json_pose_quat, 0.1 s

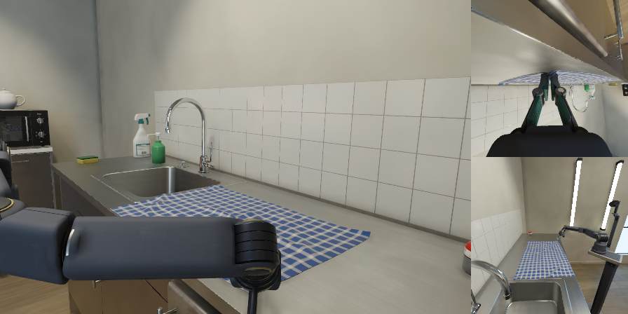R 636 -28 938, 0 76 -64, -100 1 0, 3. Camera 641 -544 1247, -9 98 -17, 100 9 2
{"arm": {"position": [0.636, -0.028, 0.938], "rotation": [0.298, -0.639, 0.643, 0.297], "gripper": 0.003}}

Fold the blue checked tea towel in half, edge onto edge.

{"arm": {"position": [0.636, -0.024, 0.956], "rotation": [0.300, -0.640, 0.643, 0.297], "gripper": 0.005}}
